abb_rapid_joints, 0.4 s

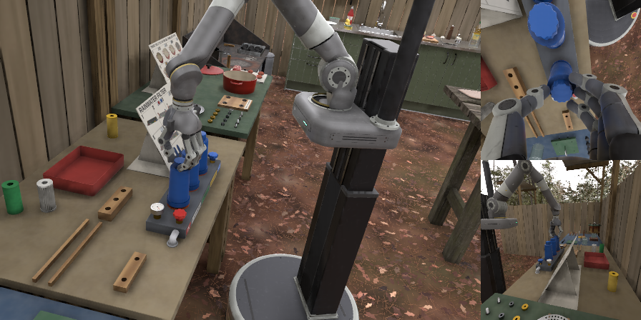R joints 16 40 34 112 -46 45 -118, 554 98 211, 0 0 -100, -81 58 0, 45, tips 0 -33 176, 30 23 177, 0 36 179, -30 23 176. Torso joints 932. Base. Camera 595 1159 813, -19 -86 -48, -98 15 12
MoveAbsJ [16.3,39.8,33.5,111.7,-45.9,45.0,-117.6], vmax, fine, tool0;
g_MoveTo 45.0;
Set_thumb [0.0,-32.6,176.1];
Set_index [30.3,22.7,177.2];
Set_middle [0.0,35.7,179.0];
Set_ring [-30.3,23.5,176.3];
Set_torso [932.5];
Set_base [0.0,0.0,0.0];

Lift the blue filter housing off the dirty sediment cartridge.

MoveAbsJ [9.0,37.0,24.2,112.1,-35.4,41.6,-75.0], vmax, fine, tool0;
g_MoveTo 57.1;
Set_thumb [0.0,-41.4,175.6];
Set_index [30.3,37.6,178.1];
Set_middle [0.0,39.0,178.0];
Set_ring [-30.3,38.1,178.1];
Set_base [-0.1,0.0,0.0];
